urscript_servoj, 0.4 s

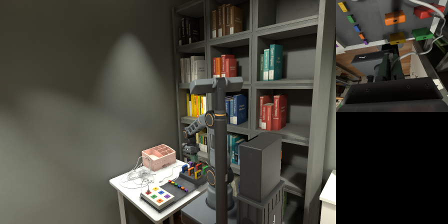R joints 18 -4 127 -4 68 -16, 324 -100 191, -20 0 -98, -1 -100 0, 10. Torso joints 401. Base. Camera -495 832 762, 74 -65 -18, -67 -74 -6
servoj([0.3221, -0.0630, 2.2139, -0.0657, 1.1863, -0.2842])
rq_move(228)
set_torso([0.401])
set_base([0.000, 0.000, 0.0000])

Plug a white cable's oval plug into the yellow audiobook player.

servoj([0.3851, -0.0269, 2.2878, -0.0881, 1.0743, -0.3295])
rq_move(253)
set_base([0.000, 0.000, 0.0004])
